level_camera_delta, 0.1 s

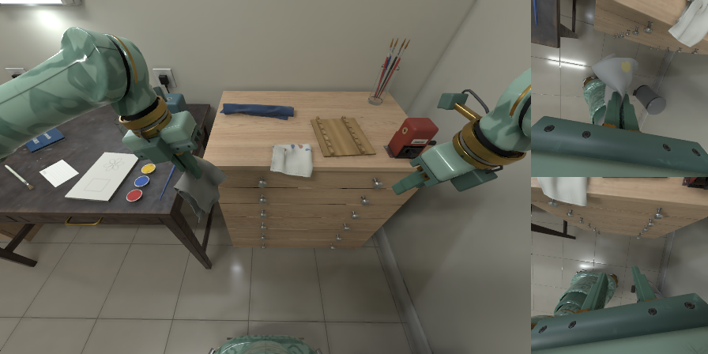R 284 307 237, -10 97 24, 94 1 33, 40. L -148 307 269, 26 97 1, 97 -26 -1, 3. Base. Head 0 50. Camera 1287, 0 77 64, 100 0 0

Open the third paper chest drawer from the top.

R500500500 L500500500500500500501 B500500500
